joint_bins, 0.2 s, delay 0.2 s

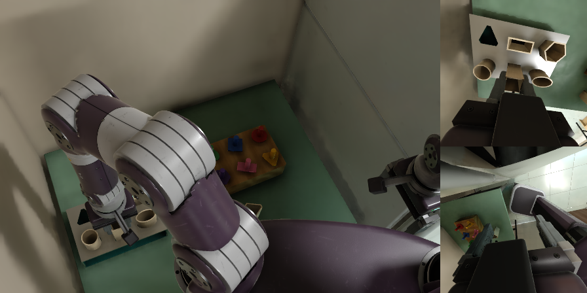R joints -14 -2 34 142 0 6 79, 229 -147 314, 0 0 -100, -91 -42 0, 94. L joints 55 35 63 83 -2 -2 -25, 217 411 103, 0 0 -100, 46 -89 0, 33. Torso joints 884. Base. Camera -141 208 1175, 48 -1 -88, 7 -100 5

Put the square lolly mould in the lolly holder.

128 128 128 128 128 128 128 255 128 136 128 121 129 126 127 64 128 128 128 128
